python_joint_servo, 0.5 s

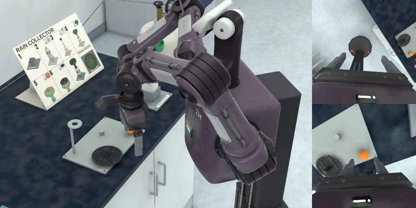R joints 50 118 -90 113 -50 3 150, 194 -551 88, 0 0 -100, -90 -44 0, 60. L joints 153 6 -107 115 -48 51 -150, 301 -60 380, 0 0 -100, 0 -100 0, 110. Torso joints 804. Base. Camera 572 1089 1319, -23 -79 -57, -96 29 -1
right.servo_j([0.866, 2.059, -1.565, 1.970, -0.871, 0.060, 2.622])
right.gripper.move(0.060)
left.servo_j([2.670, 0.098, -1.874, 2.004, -0.831, 0.898, -2.622])
left.gripper.move(0.110)
torso.move(0.804)
base.move(0.000, 0.000, 0.000)

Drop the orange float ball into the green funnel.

right.servo_j([0.838, 1.944, -1.668, 1.885, -0.746, 0.019, 2.624])
left.servo_j([2.670, 0.099, -1.873, 2.006, -0.831, 0.898, -2.621])
